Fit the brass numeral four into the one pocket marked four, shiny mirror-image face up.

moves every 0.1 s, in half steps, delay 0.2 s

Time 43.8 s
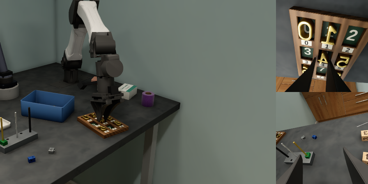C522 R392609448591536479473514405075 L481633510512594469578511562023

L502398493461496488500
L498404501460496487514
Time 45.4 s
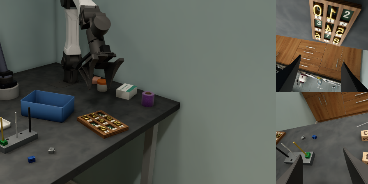C522 R392609448591536479473514405075 L477608519526574438579520557074

hold
hold
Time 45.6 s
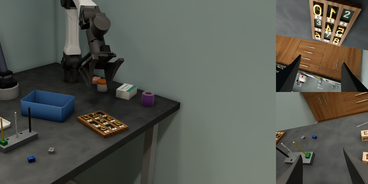C522 R392609448591536479473514405075 L477608519526574438579520557074

hold
hold
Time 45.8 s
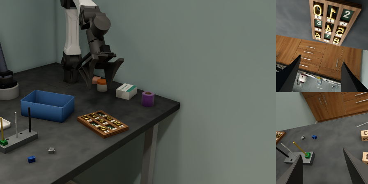C522 R392609448591536479473514405075 L477608519526574438579520557074

hold
hold
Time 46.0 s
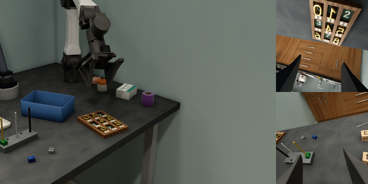C522 R392609448591536479473514405075 L477608519526574438579520557074

done
